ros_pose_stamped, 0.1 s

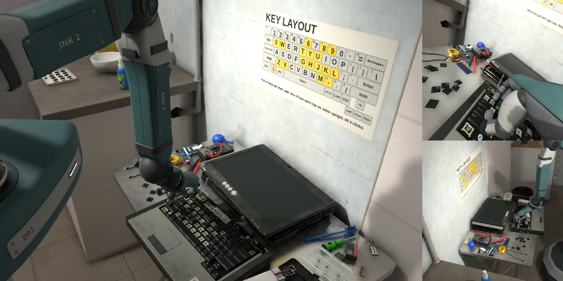R 265 442 46, -17 15 -97, 71 70 -2, 15, tips 17 26 107, 17 68 108, 7 44 74. Base. Camera 387 -313 695, -4 86 -51, 100 5 0
pose: {position: {x: 0.2651, y: 0.4424, z: 0.0461}, orientation: {x: -0.383, y: -0.916, z: -0.038, w: 0.110}}
gripper: {position: 0.0151}
thumb: {thumb_x: 0.0173, thumb_y: 0.0258, thumb_z: 0.1066}
index: {index_x: 0.0171, index_y: 0.0678, index_z: 0.1079}
middle: {middle_x: 0.0066, middle_y: 0.0440, middle_z: 0.0739}
base: {forward: 0.0000, left: 0.0000, turn_left: 0.000}

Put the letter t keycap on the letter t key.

pose: {position: {x: 0.2238, y: 0.4773, z: 0.0462}, orientation: {x: -0.361, y: -0.921, z: -0.053, w: 0.134}}
thumb: {thumb_x: 0.0172, thumb_y: 0.0260, thumb_z: 0.1068}
middle: {middle_x: 0.0066, middle_y: 0.0440, middle_z: 0.0740}
